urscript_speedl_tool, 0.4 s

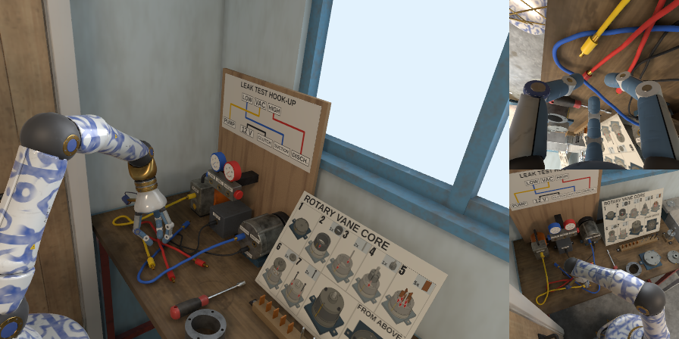R -216 637 875, 23 96 -17, 81 -9 58, 33, tips 0 -24 147, 21 12 147, -21 12 147. Base. Camera 1536, 4 41 91, 99 -10 0

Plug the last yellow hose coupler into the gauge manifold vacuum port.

speedl(in_tool([0.033, -0.028, 0.073, 0.08, -0.02, 0.23]), a=5)
rq_move(196)
set_thumb([0.000, 0.000, 0.000])
set_index([0.000, 0.000, 0.000])
set_middle([0.000, 0.000, 0.000])
set_base([0.000, 0.000, 0.000])
